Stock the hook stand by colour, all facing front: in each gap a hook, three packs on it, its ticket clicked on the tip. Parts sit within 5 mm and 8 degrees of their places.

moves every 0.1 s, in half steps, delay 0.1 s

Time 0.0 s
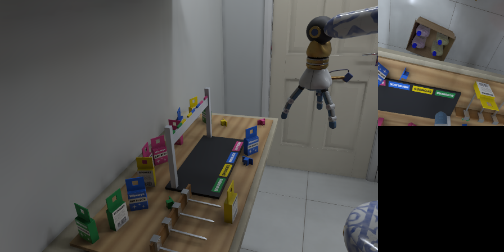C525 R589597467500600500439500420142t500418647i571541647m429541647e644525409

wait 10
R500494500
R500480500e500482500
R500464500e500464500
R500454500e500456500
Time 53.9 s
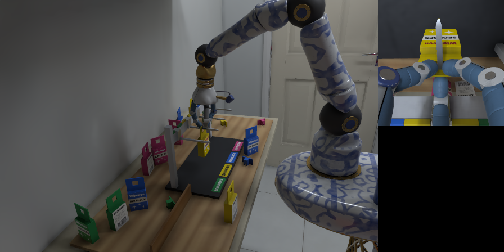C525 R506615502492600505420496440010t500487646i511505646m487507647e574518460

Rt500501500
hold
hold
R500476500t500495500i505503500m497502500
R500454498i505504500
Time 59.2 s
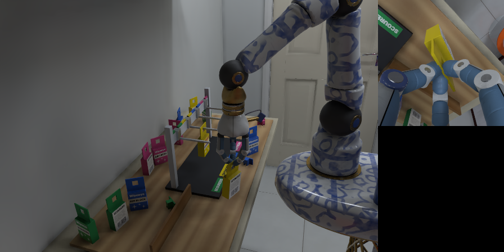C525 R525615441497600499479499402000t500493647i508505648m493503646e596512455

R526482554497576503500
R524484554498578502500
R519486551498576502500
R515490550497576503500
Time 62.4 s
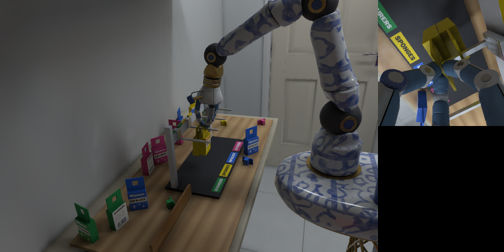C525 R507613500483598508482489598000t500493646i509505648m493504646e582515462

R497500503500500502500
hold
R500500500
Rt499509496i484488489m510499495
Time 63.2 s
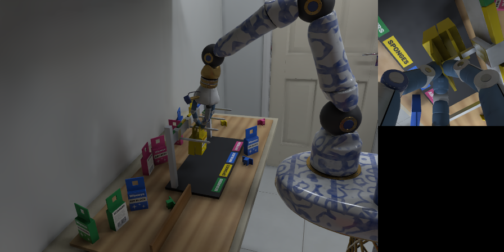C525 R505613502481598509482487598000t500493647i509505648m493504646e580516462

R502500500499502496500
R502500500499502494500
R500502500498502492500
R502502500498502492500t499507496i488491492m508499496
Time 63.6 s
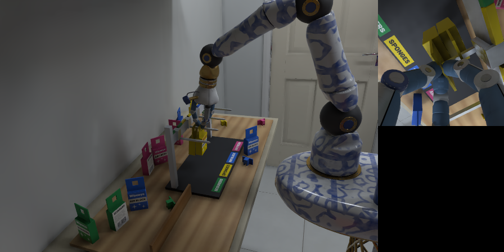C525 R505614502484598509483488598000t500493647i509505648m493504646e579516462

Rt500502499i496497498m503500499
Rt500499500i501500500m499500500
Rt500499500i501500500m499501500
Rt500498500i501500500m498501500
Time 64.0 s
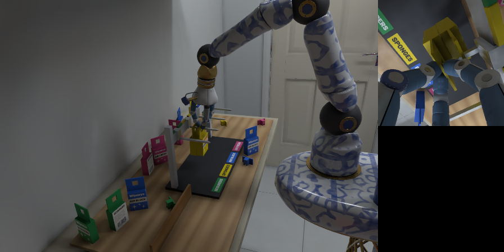C525 R505614502487599508483490598002t500492647i510506649m493504647e577517462

Rt500498500i501501499m498502500
Rt500494500i504502499m495503500
Rt500494500i503502499m495503500
Ri502501499m497502500
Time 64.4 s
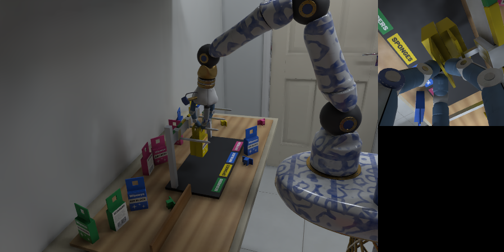C525 R505614502487599508483490598008t500489647i512507648m490505647e577517462

Ri500500499
hold
hold
R500480502
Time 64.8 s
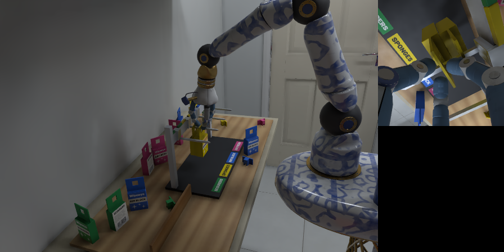C525 R505614502487599508483490598015t500485647i513508647m487507647e577517462

R500458502t500498500i502501500m498501500
R505446505500494498500t500496500i503502500m497502500
R511448514500488498500m497502500
R521468528499476494500
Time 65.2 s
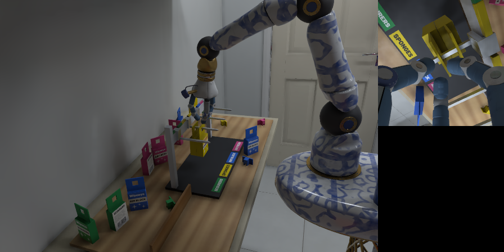C525 R505606502487599508481490598018t500483647i515509647m486508647e580516462

R532492544500462492500
R548510559500446490500
R564518568499434488500
R581522568499426488500
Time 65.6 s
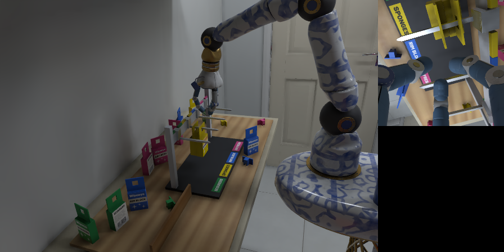C525 R512603511491599505455492589022t500481647i516510647m484509647e582515465

R589526562500424490500
R599528552500422492500
R603532541501422494500
R602534527501428494500
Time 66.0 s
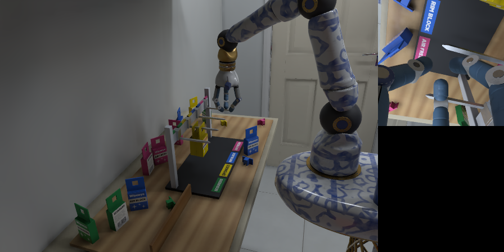C525 R532609524496600500414497551022t500481647i516510647m484509647e586515469

R595534514501436496500
R571526507501452496500
R548516504502470498500
R523508501502484498500
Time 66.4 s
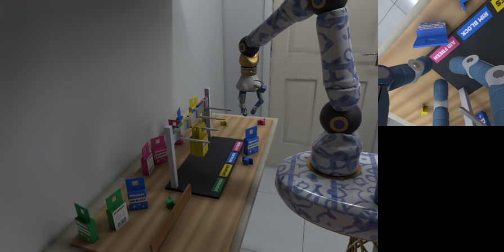C525 R552616528499600500400499507022t500481647i516510647m484509647e592514470

hold
hold
hold
R500518500
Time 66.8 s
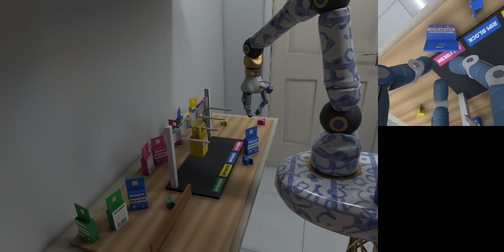C525 R555617528500600500400500499022t500481647i516510647m484509647e594513469

R500538498
R500556498
R502564498t500504500i497498500m503499500
R502556498t500506500i496497500m505497500
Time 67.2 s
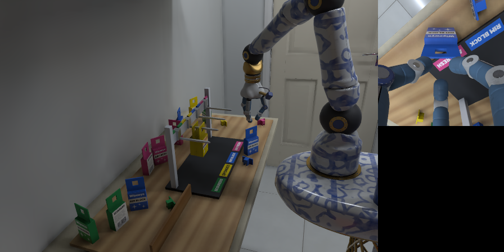C525 R555624528500600500400500500022t500481647i516510647m484509647e590514472

R500540500t500506500i495497500
R502520500t500506500i495497500m505497500
Rt500506500i495497500m505497500
Rt500506500i495497500m505497500
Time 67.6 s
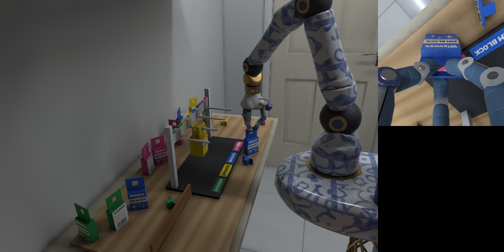C525 R555634527500600500400500500010t500487647i512507647m488507647e585516475

Rt500507499i495497499m501499499
Rt500501499i494497499
R500496500t500504497i495498497m507496496
R500484500t500506496i492496495m512493494
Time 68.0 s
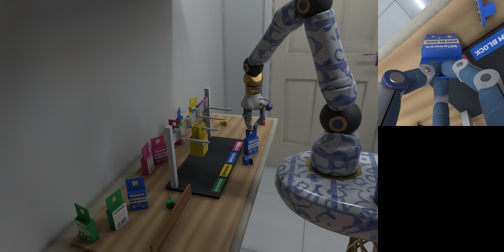C525 R555634527500600500400500500003t500492648i508504647m489506647e585516475

R500466500t500510495i489494493m514492493
R500448500i489494493
R500438500i489495493
R498446500
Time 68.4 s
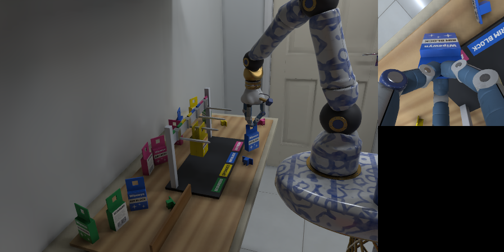C525 R555627527500600501400500500001t500493646i507503646m491505647e589515472

R500462500
R500480500
R500494500
hold
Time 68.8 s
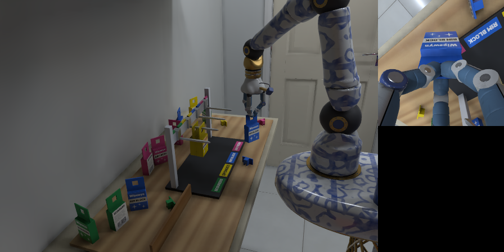C525 R555618527500600501400500500001t500493646i506503646m491505647e594513469

hold
R486496493498488500500
R472492484500476502500
R452488476500460502500
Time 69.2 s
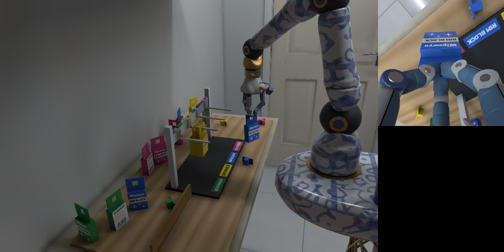C525 R554618527500600500400500496001t500493646i506503646m491505647e593513469

R438484469500448502500
R433486464501444504500
R437488465503446503500
R453490473503458503500
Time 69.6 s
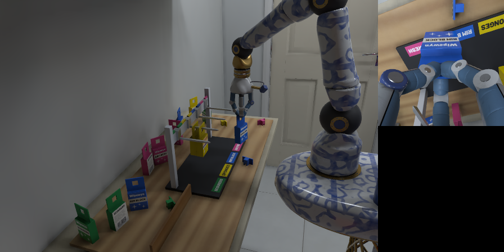C525 R541615521498600500408498462000t500493646i506503646m491505647e592514468

R467494483500472502500
R484498491500486502500
hold
hold
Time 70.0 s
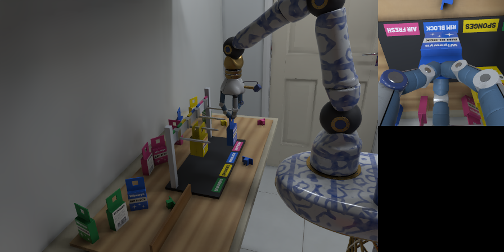C525 R534614516497600501419498441000t500493646i506503646m491505647e590514468

hold
R485502507
R468502513500500502500
R453502519
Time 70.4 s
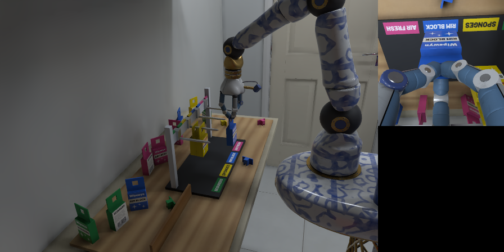C525 R533614517496600501419498442000t500493646i506503646m491505647e589514468

R449500521
R447498522
R447498520e453518510
R456502516
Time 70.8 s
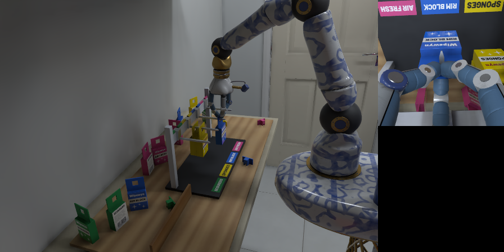C525 R522614521496600501419498441000t500493646i506503646m491505647e580517472

R468504511t500507497i492496496m510494495
R483502508t500502499i497499499m503498499
Rt500499500i501500500m499500500
Rt500499500i501501500m499501500
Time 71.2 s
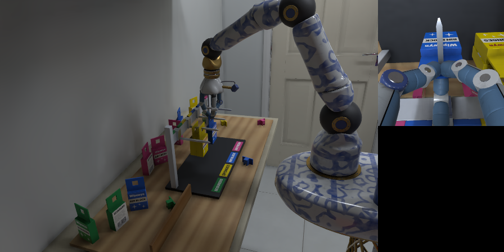C525 R515614524496600501419497441001t500493647i507503647m491505647e573520474

Rt500498499i501501499m498501499
Ri502502500m498501500
Rt500494500i504504500m495503500
Ri504504500
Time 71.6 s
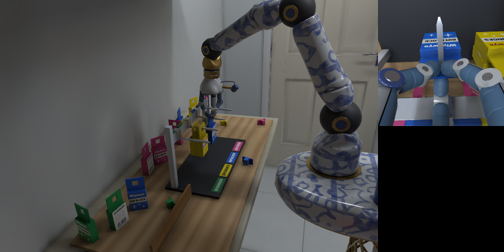C525 R515614524495600502419497441005t500490646i509504646m489506647e573520474

hold
Rm497501500
hold
Rm499500500
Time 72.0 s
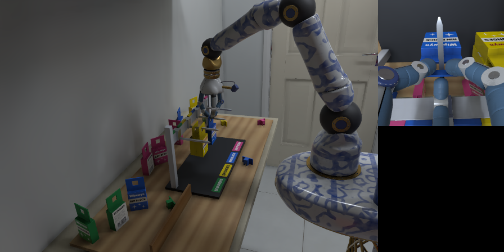C525 R515614524495600502419497441015t500485647i513508646m485509647e573520474

Rm501500500
hold
Rm502499500
R500498500
R500480500
R500460500t500497500i503501501m498501500
R492446493500502500500t500496500i504502501
R480442484500506500500i503502500
